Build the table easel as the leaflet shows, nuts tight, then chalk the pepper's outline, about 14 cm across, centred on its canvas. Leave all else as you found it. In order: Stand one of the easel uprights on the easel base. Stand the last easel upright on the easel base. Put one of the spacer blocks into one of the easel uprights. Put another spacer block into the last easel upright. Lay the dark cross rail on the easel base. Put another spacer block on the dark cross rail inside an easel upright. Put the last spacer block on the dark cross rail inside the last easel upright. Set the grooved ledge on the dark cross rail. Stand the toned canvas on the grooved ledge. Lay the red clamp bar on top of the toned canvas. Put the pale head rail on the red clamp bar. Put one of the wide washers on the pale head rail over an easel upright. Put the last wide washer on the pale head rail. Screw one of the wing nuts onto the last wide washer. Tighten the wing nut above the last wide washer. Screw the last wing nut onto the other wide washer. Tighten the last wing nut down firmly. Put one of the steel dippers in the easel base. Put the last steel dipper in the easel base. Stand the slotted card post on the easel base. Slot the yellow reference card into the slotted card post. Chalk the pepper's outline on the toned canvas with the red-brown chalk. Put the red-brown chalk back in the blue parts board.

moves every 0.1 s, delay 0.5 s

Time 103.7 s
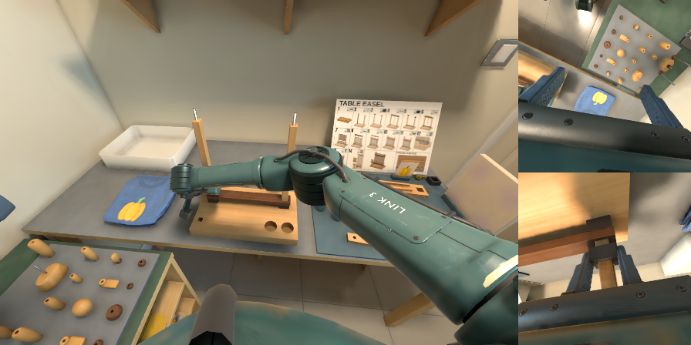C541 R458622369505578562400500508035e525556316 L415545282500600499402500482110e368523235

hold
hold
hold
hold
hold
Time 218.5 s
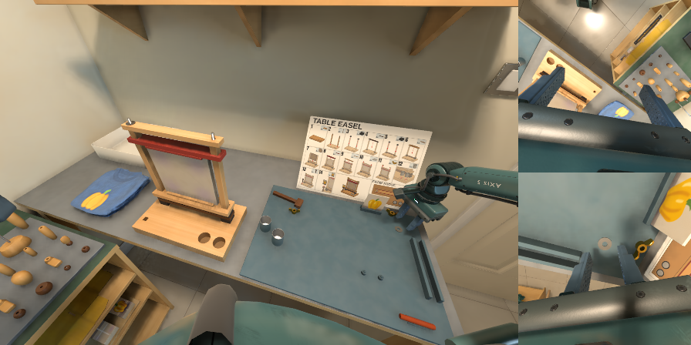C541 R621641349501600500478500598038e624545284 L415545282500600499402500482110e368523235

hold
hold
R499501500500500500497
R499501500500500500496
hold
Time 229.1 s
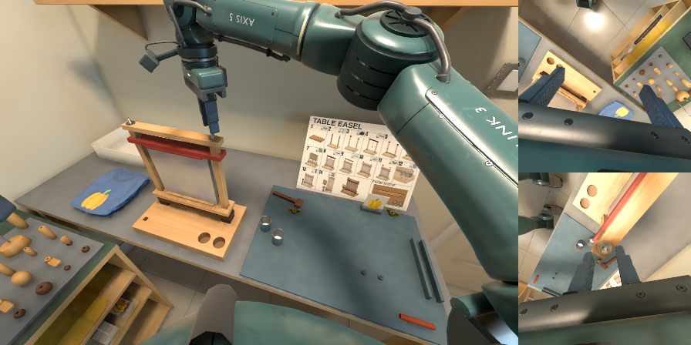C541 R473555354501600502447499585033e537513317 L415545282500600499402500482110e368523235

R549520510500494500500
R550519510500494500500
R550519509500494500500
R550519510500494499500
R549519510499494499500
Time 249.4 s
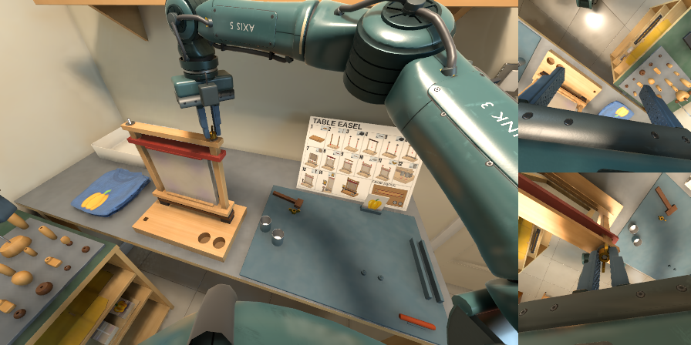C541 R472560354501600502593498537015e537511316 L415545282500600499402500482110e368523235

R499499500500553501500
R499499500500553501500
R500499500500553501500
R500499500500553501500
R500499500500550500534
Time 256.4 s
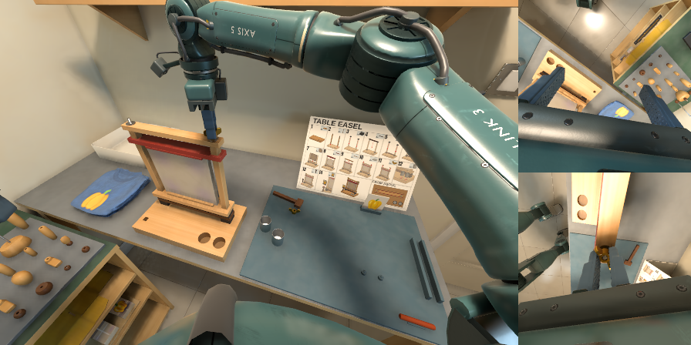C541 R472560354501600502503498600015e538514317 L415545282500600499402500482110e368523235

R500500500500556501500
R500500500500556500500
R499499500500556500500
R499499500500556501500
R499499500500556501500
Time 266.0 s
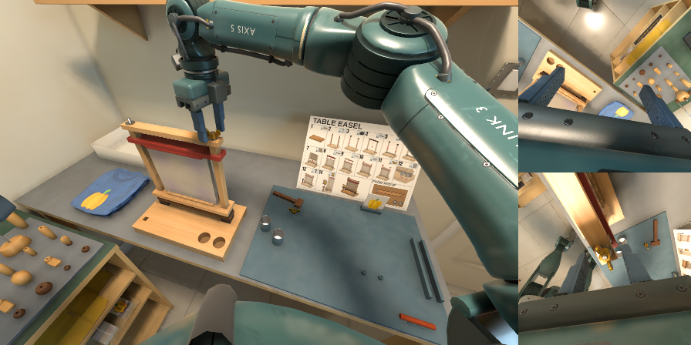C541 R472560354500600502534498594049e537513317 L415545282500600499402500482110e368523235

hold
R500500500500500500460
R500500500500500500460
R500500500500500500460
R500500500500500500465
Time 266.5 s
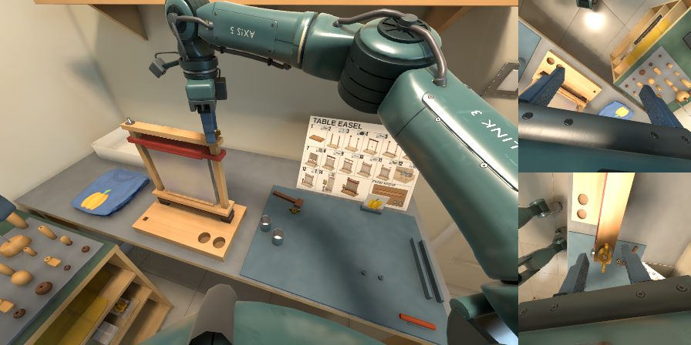C541 R472560354501600502488498599049e537514318 L415545282500600499402500482110e368523235

hold
hold
R500500500500504500500
R500500500500522500500
R500500500500541500500
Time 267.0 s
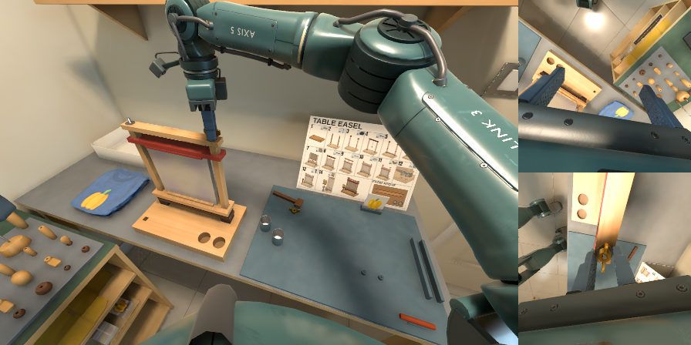C541 R472560354501600502488498599021e537514318 L415545282500600499402500482110e368523235

R500500500500550501500e500493498
R500500500500552501500
R500500500500551500500
R500500500500551500500
R500500500500552500500
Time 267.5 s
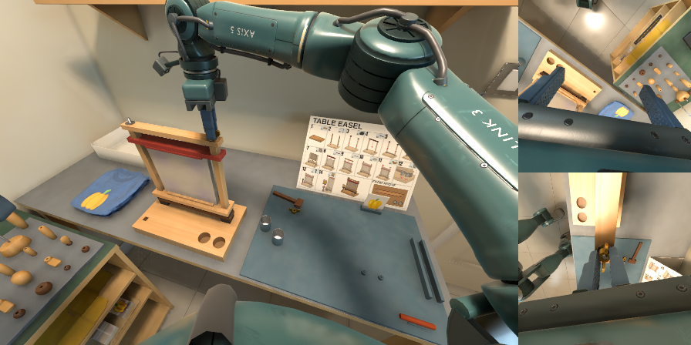C541 R472560354501600502510498599015e537514317 L415545282500600499402500482110e368523235

R500500500500553501500
R500500500500552501500
R500500500500551501500
R499500500500552500500
R499500500500552500500
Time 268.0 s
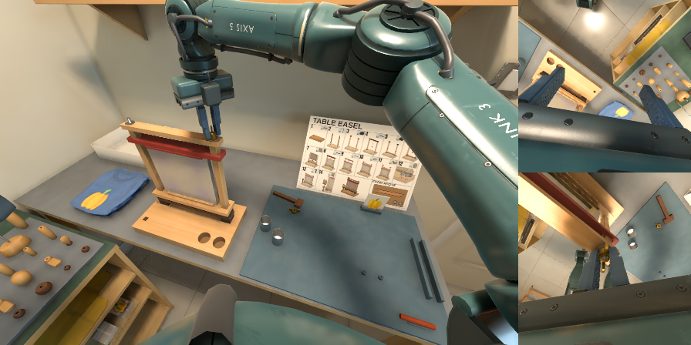C541 R472560354501600502587498549015e537511316 L415545282500600499402500482110e368523235

R499500500500552501500
R500500500500552501500e499491496
R499500500500552501500
R499500500500552500500
R499500500500552500500
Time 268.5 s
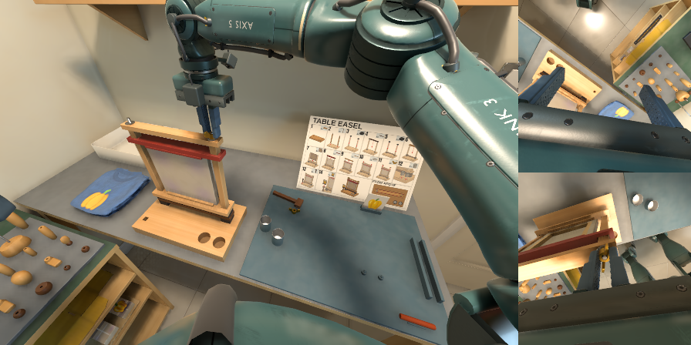C541 R472560354501600502585500448015e536509315 L415545282500600499402500482110e368523235

R500500500500548501534
R500500500500531501500
hold
R500500500
hold
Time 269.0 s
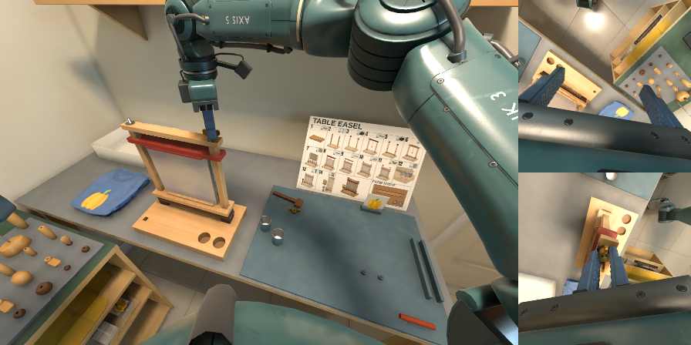C541 R472560354501600502515502401015e535506313 L415545282500600499402500482110e368523235

hold
R500500500500496500500
R500500500500478499500
R500500500500458499500
R500500500500447500500
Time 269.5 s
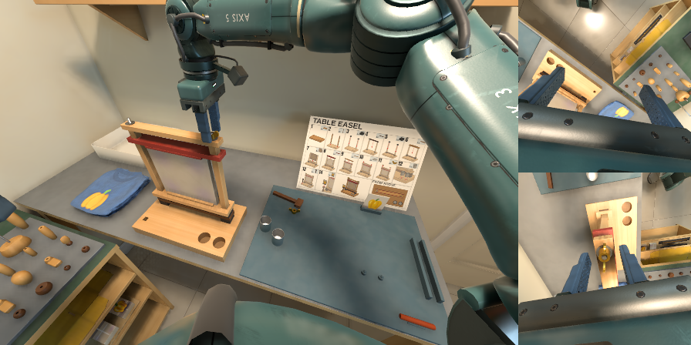C541 R472560354500600502478502402047e535504312 L415545282500600499402500482110e368523235

R501500500500446500500
R501501500501446500500
R500500500501446499500
R500500500500445499500
R500500500500445499500
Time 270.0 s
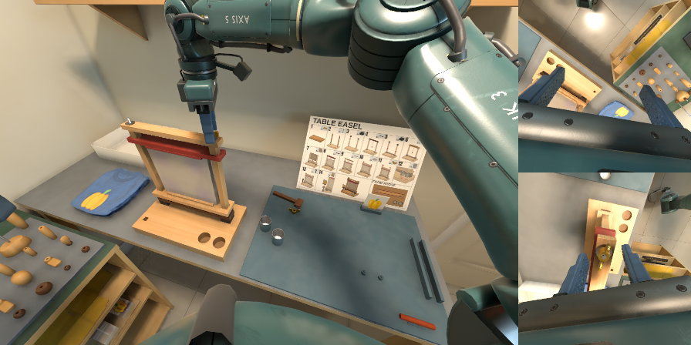C541 R472560354501600502530502405049e536506314 L415545282500600499402500482110e368523235

R500500501500445500500
R500500500500446500500
R500500500500446500500
R501500500500446499500
R501501500500445499500e500502501
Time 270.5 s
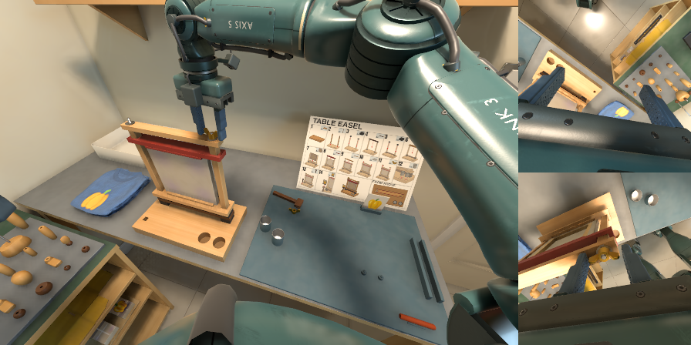C541 R472560354501600502594500465049e537509315 L415545282500600499402500482110e368523235

R500501500500445500500
R500500500500446500500
R500500500500446500500
R500500500500446500500
R500500500500445499500
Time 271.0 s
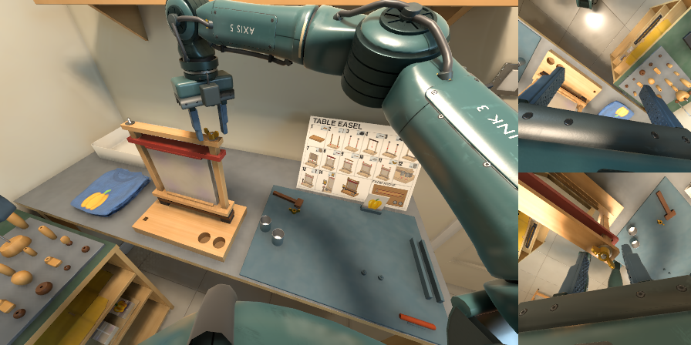C541 R472560354501600502579498561049e537512317 L415545282500600499402500482110e368523235

R500500500500445499500
R500500500500446500500
R500500500500445500500
R500500500500446500500
R500500500500445500500
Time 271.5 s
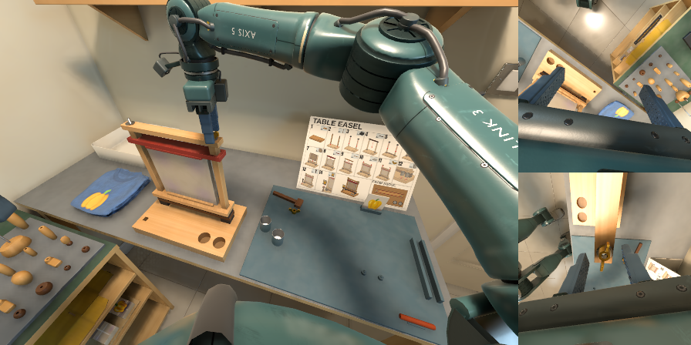C541 R472560354501600502490498600049e538514318 L415545282500600499402500482110e368523235

R500500501500446499500
R500500500500446499500
R500501499500446500500
R501501500500446500500
R500500500500449500500
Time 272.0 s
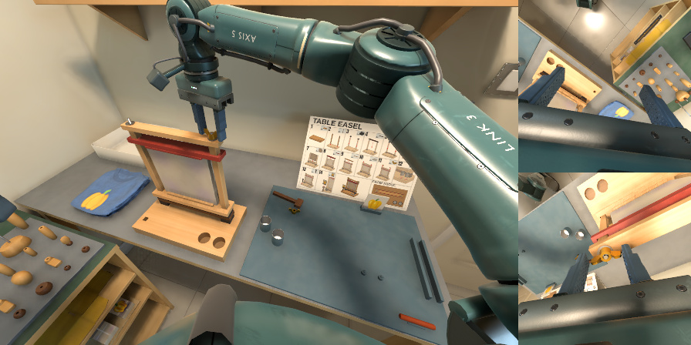C541 R472560354500600502410499544049e538517318 L415545282500600499402500482110e368523235

R499499500500468500500
R500500500500489499500
hold
R500500500500500500500
hold
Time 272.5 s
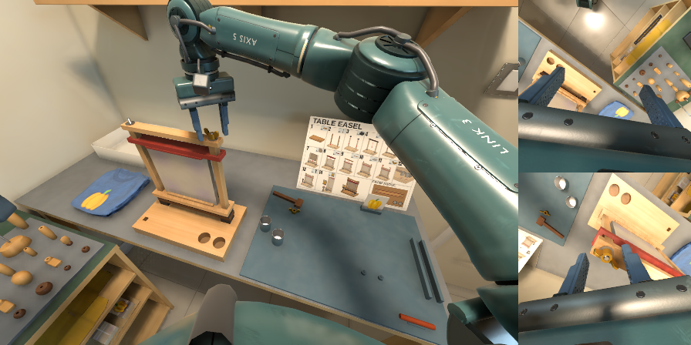C541 R472560354500600502420501440049e538519319 L415545282500600499402500482110e368523235

R499500500
R498500500500500500460
R498500500500500500460
R499500500500500500460
R500500501500500500465
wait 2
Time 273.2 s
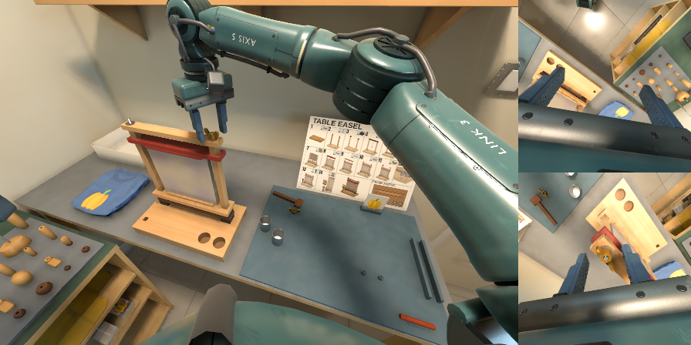C541 R472560354501600502426502432049e537519319 L415545282500600499402500482110e368523235

R500500499500504500500
R500500499500522500500e500495499
R500500500500542500500
R500500500500552500500
R500500500500554501500
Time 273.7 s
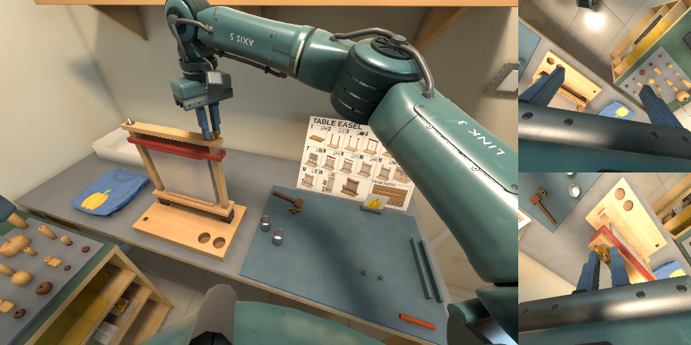C541 R471560355501600502426502432015e537519319 L415545282500600499402500482110e368523235

R500500500500554501500
R500500500500554501500
R499500500500554500500
R499500500500553501500
R499500500500553501500
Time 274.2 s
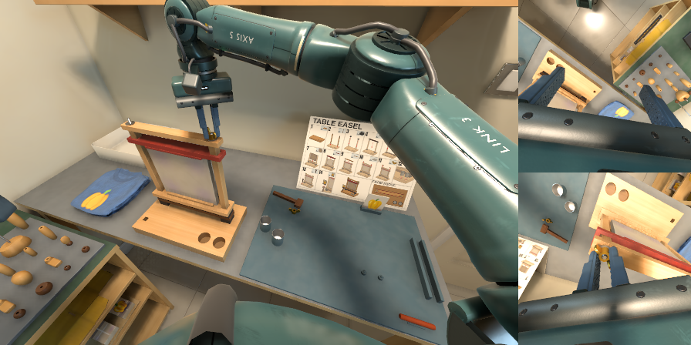C541 R471560354501600502402501478015e537517318 L415545282500600499402500482110e368523235

R499500500500554501500
R499500501500554501500
R499500501500554500500
R498500501500556500500e499493496
R498501501501552501500
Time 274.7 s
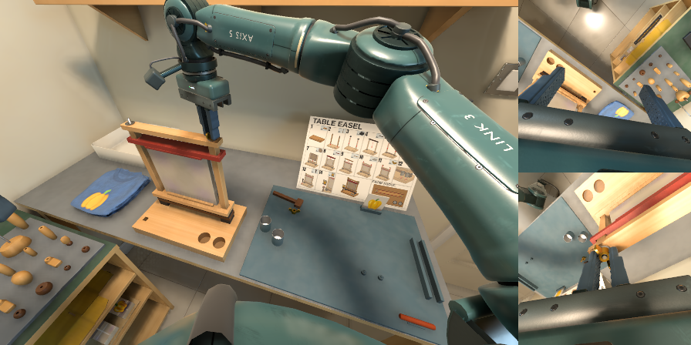C541 R471560354501600502436499576015e537516318 L415545282500600499402500482110e368523235

R498501501501534501500
hold
hold
hold
R498501501500526500500
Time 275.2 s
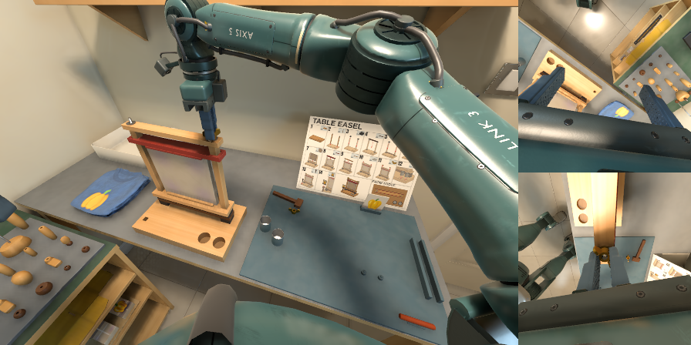C541 R472560354501600501519498598015e536514317 L415545282500600499402500482110e368523235

R498501501500546501500
R498501501500536501500
hold
hold
hold
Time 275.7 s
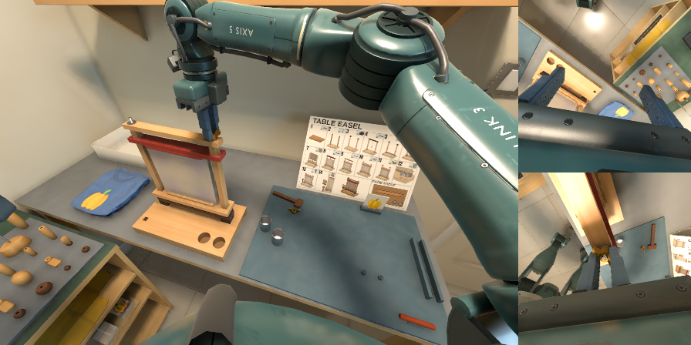C541 R472560354501600502547498588016e536513317 L415545282500600499402500482110e368523235

R499501501500503500520
R499501501500500500500
hold
R500499500
R500494500
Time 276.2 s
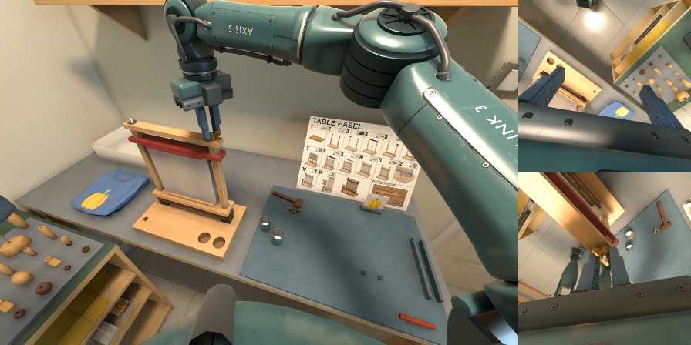C541 R472560354501600502575498566016e537512317 L415545282500600499402500482110e368523235

R500489500
R500486500
R500487500
R500492500
R500497500
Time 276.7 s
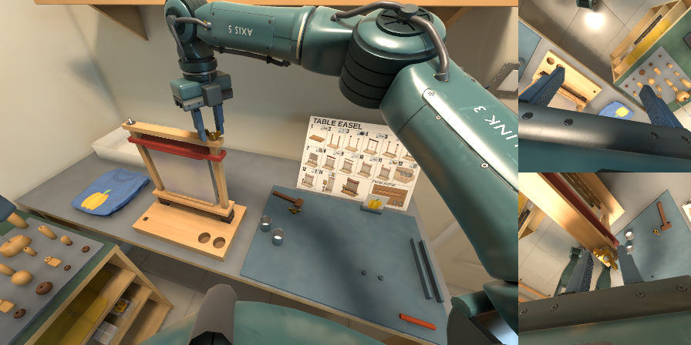C541 R472560354501600502575498566036e536512316 L415545282500600499402500482110e368523235

hold
hold
R503494500
R509488501
R524490503501500500500
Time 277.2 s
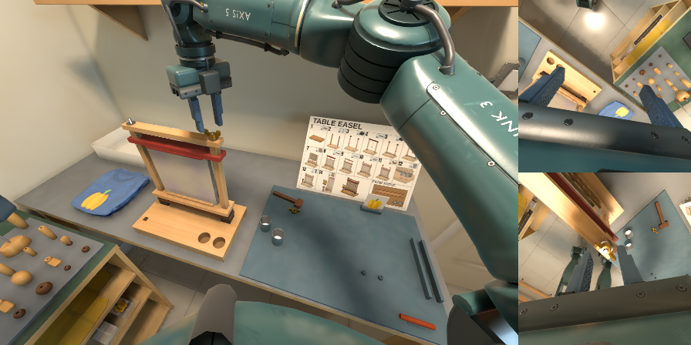C541 R471555354501600502575498566036e535510315 L415545282500600499402500482110e368523235

R540497505502501500500
R549500506503501500500
R550501505502501500500
R546501505502501500500
R540501505502501500500
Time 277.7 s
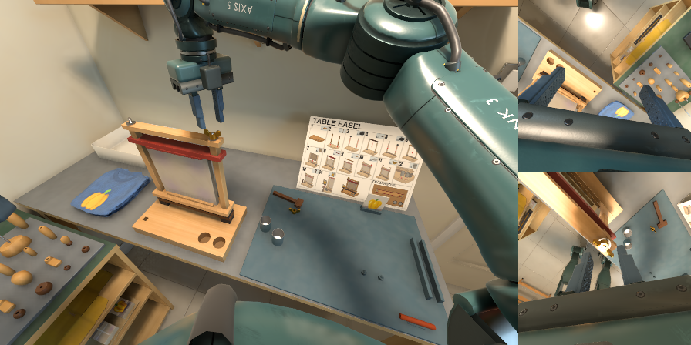C541 R474551355501600502575498566036e540508316 L415545282500600499402500482110e368523235

R529501503
R519500502
R509500501500500499500
hold
hold
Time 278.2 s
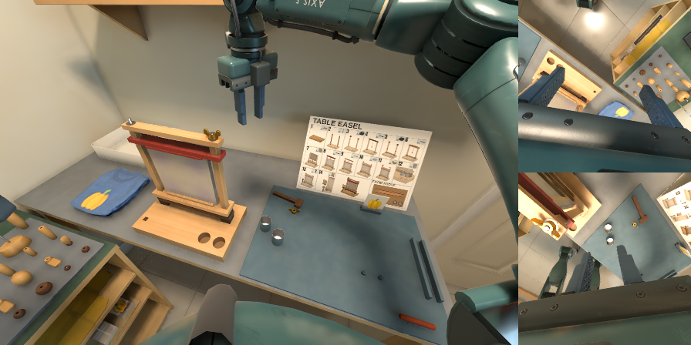C541 R497551357501600506576495564036e561507317 L415545282500600499402500482110e368523235

hold
B501501500
B502504499
B504509498
B506514497
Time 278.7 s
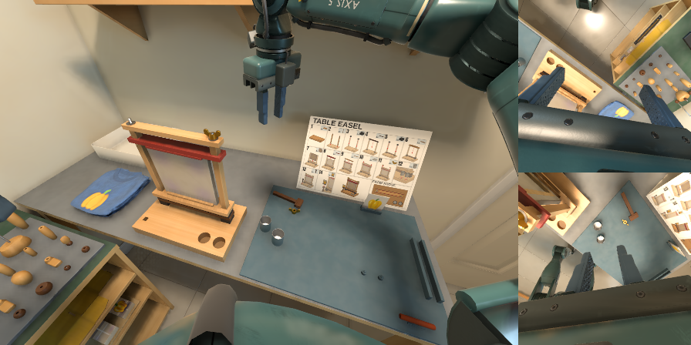C541 R506552358501600507577494564036e570507316 L415545282500600499402500482110e368523235

B509519496
B511523495
B513526494
B514529493
B515532493
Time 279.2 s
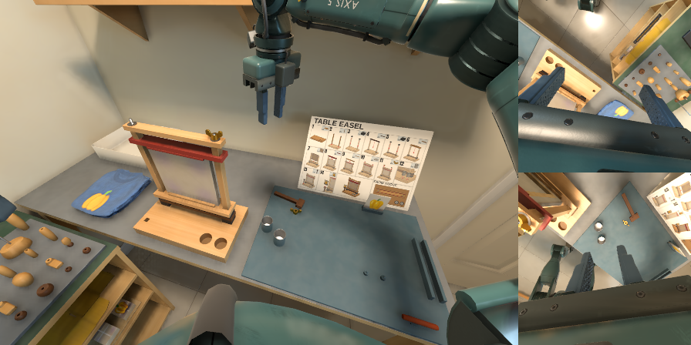C541 R506551358501600507577494564036e570507316 L415545282500600499402499482110e368523235

B516534493
B517536492
B518537492
B518537492
B518537492
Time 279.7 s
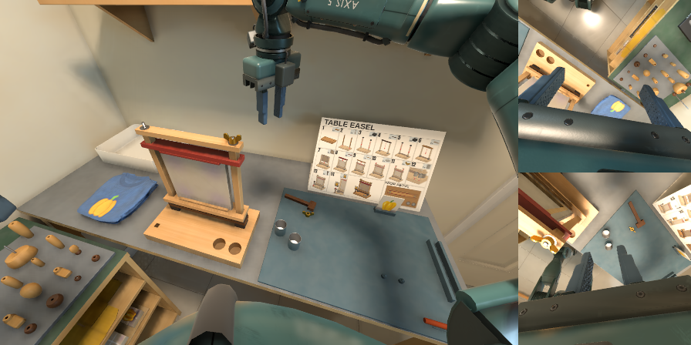C541 R506552358501600507577494564036e571507315 L415545282500600499402500482110e370523234

B518536492
B517536492
B516534492
B515531493
B514528494
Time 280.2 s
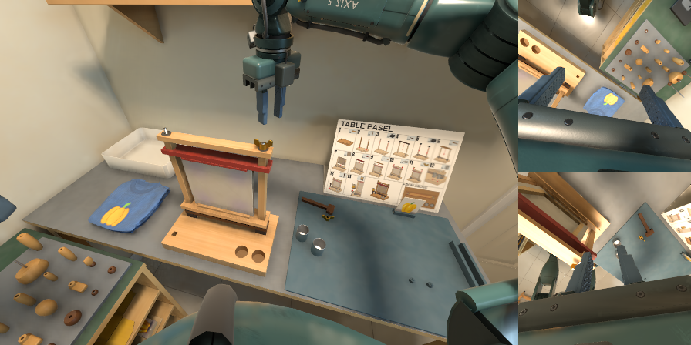C541 R506552358501600507577494564036e571507315 L415545282500600499402500482110e370523234

B512525495
B510521495
B508516496
B505512497
B503508498
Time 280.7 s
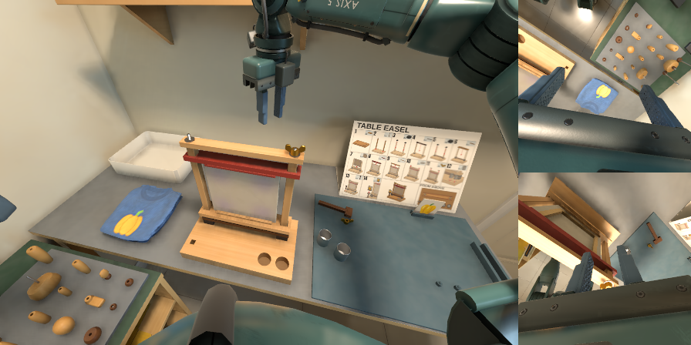C541 R506552358502600507577494564036e570507316 L415545282500600499402500482110e368523235

hold
hold
hold
hold
hold
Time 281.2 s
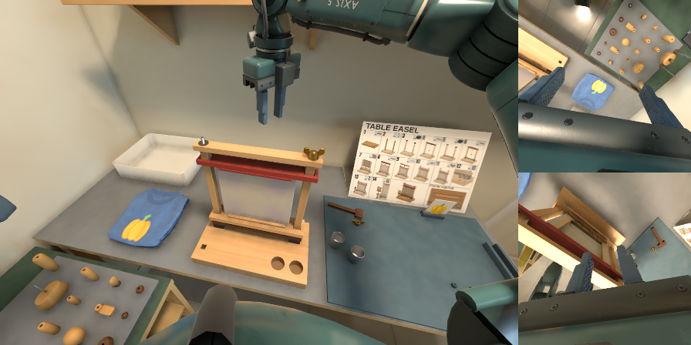C541 R506552358502600507577494564036e570507316 L415545282500600499402500482110e368523235

R506506500500500500526
R515514499500501500500
R525524498500504500500
R532531498499507501500
R537535498499509501500
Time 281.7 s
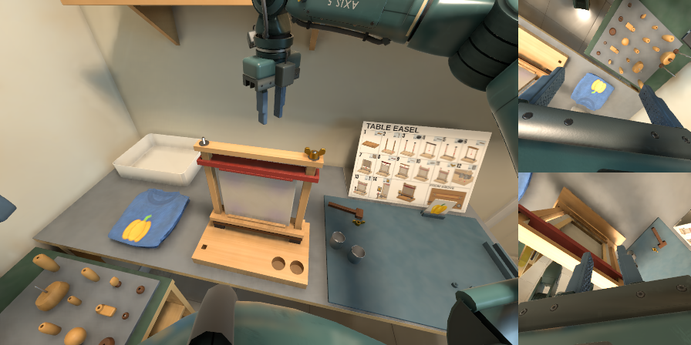C541 R506552358501600507577494564036e569507316 L415545282500600499402500482110e368523235

R538536498499511501500
R538536498499511500500
R537536498499511500500
R537535498499511500500
R538536498499511500500
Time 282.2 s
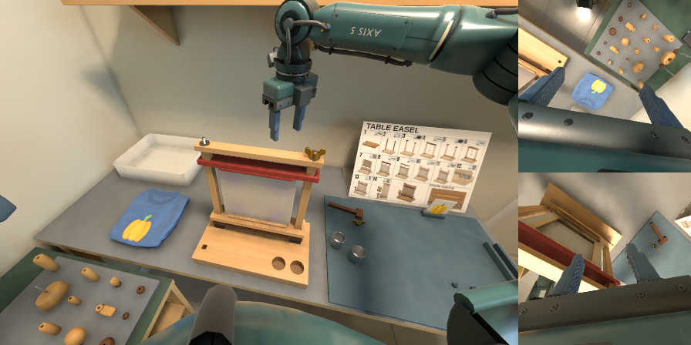C541 R518563358501600506581495558062e580511315 L415545282500600499402500482110e368523235

R538536497499511500500e525514486
R537535497499511501500e523512485
R537535498499512501500
R537535498499512500500
R537536498500511500500
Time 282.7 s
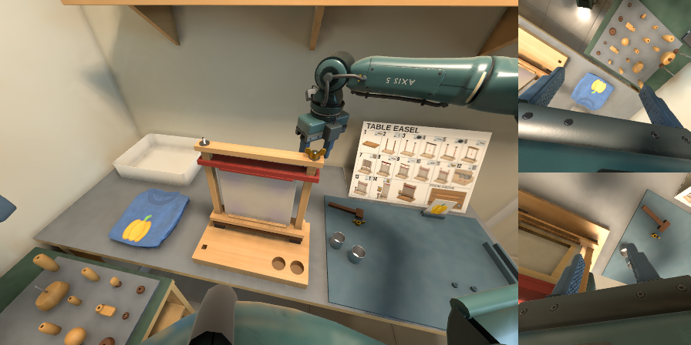C541 R538582357501600505591497541062e597521310 L415545282500600499402500482110e368523235

R537535498500511500500
R538535498499511500500
R537536498499511500500
R537536498499511500500
R537536498500510500500
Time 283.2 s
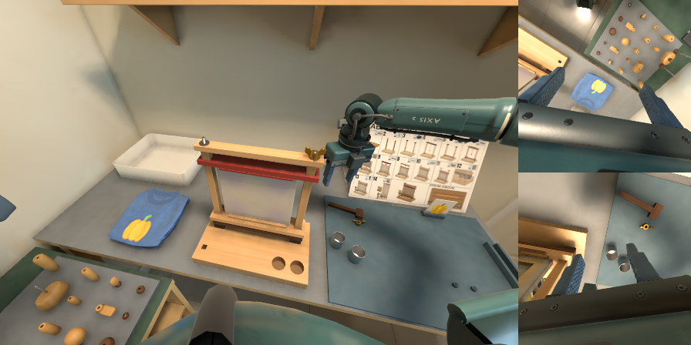C541 R558601355501600503598499521062e609529302 L415545282500600499402500482110e368523235

R532536498500507500500
R525534498500504500500
R514527499e498506503
R505518500
R500508501
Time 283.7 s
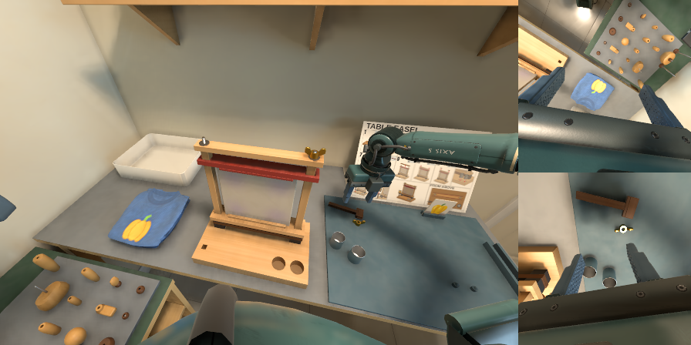C541 R578621354500600501600500500062e616537296 L415545282500600499402500482110e368523235

hold
hold
hold
R499510499500503500500
R499519499500505500500
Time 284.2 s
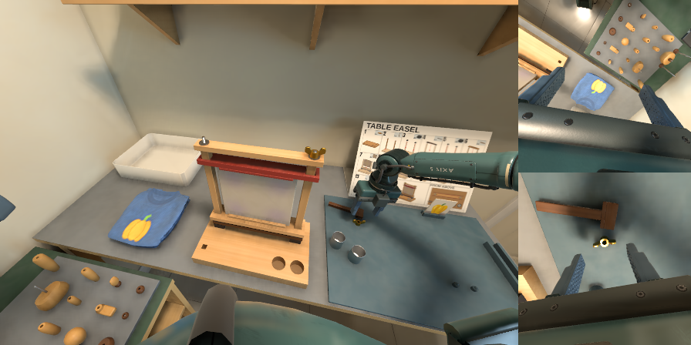C541 R587635354500600501600500495062e617541295 L415545282500600499402500482110e368523235

R500523499500505500500
R500522500500503500500
R499519500500502500500
R500514500
R500507500
hold
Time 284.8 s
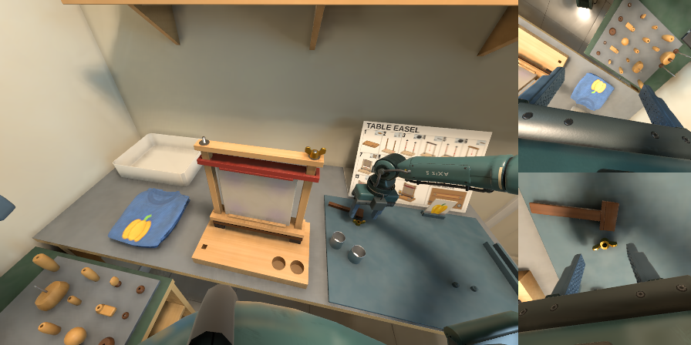C541 R587639354500600501600500491062e615543296 L415545282500600499402500482110e368523235

hold
R500500500500500500460
R500500500500500500460
R500500500500500500460
R500500500500500500460
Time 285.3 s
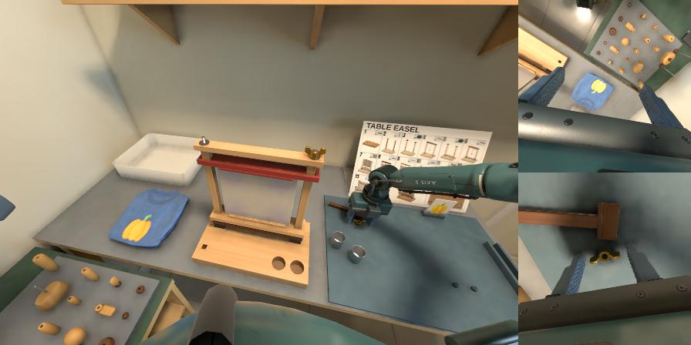C541 R587648353500600501599500488062e613547299 L415545282500600499402500482110e368523235

R500500500500500500490
R500500500500500500490
R500500500500500500490
hold
hold
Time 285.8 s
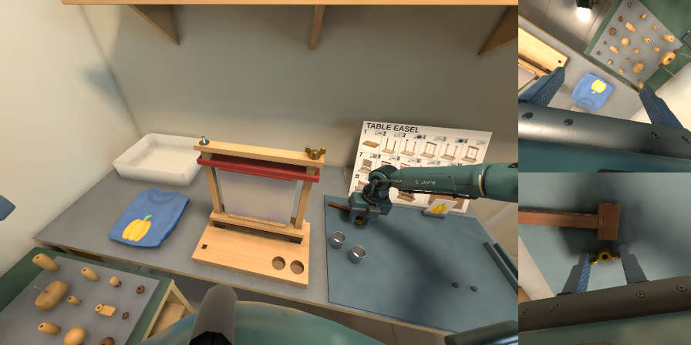C541 R587648353500600501599500488041e613547299 L415545282500600499402500482110e368523235

hold
R500492500
R498483500
R489472502500498500500
R478466504500496500500
R467463506500491500500
R461465506499487500500e490485512
R459465507499483499500e486483514
R459466507500482500500
